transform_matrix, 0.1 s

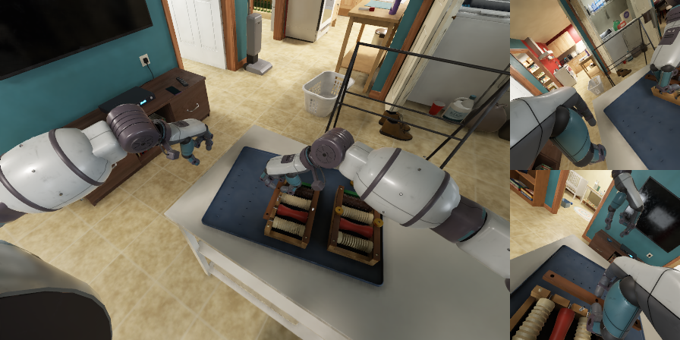R 599 110 875, 2 0 -100, 8 100 0, 4, tips 24 41 132, 27 74 135, 9 56 78. L 584 372 962, 18 -2 -98, -97 17 -18, 26, tips 21 -26 154, 22 -90 155, 9 -54 93. Camera 171 28 1472, 61 23 -76, 36 -93 0
right matrix: -0.997 0.079 0.019 0.599 0.079 0.997 0.003 0.110 -0.018 0.005 -1.000 0.875; gripper: 0.004; thumb: 0.024 0.041 0.132; index: 0.027 0.074 0.135; middle: 0.009 0.056 0.078
left matrix: -0.176 -0.968 0.180 0.584 -0.984 0.174 -0.024 0.372 -0.008 -0.181 -0.983 0.962; gripper: 0.026; thumb: 0.021 -0.026 0.154; index: 0.022 -0.090 0.155; middle: 0.009 -0.054 0.093

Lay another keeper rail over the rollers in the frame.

right matrix: -1.000 -0.006 0.006 0.589 -0.006 1.000 0.009 0.105 -0.006 0.009 -1.000 0.862; gripper: 0.000; thumb: 0.025 0.045 0.131; index: 0.027 0.070 0.133; middle: 0.009 0.055 0.079
left matrix: -0.175 -0.968 0.179 0.584 -0.984 0.174 -0.024 0.372 -0.008 -0.181 -0.983 0.963; middle: 0.008 -0.054 0.093
